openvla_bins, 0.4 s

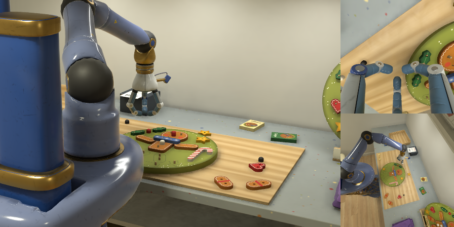R -87 5 1906, -1 96 30, 6 30 -95, 22, tips 0 -19 133, 17 10 133, -16 9 133. Base. Camera 650, 2 -95 -30

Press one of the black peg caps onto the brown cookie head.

87 114 177 128 99 118 40 128 128 128 128 128 128 128 128 128 128 128 128
